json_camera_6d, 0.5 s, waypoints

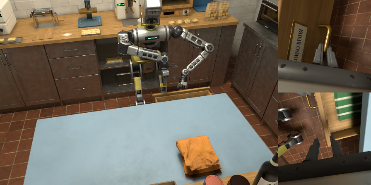R 185 -72 1794, 4 84 54, 18 53 -83, 30. L 328 36 1944, -25 96 -16, -12 13 98, 10. Base. Camera 1932, -2 -79 -62
{"right": {"position": [0.185, -0.072, 1.794], "rotation": [0.983, -0.128, 0.133, 0.181, 0.526, -0.831], "gripper": 0.030}, "left": {"position": [0.328, 0.036, 1.944], "rotation": [-0.962, -0.261, -0.078, -0.116, 0.134, 0.984], "gripper": 0.010}, "base": [0.000, 0.000, 0.000]}

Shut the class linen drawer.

{"right": {"position": [0.185, -0.072, 1.794], "rotation": [0.983, -0.128, 0.133, 0.181, 0.527, -0.831], "gripper": 0.030}, "left": {"position": [0.344, 0.092, 1.870], "rotation": [-0.964, -0.258, -0.070, -0.111, 0.145, 0.983], "gripper": 0.005}, "base": [0.000, 0.000, 0.000]}
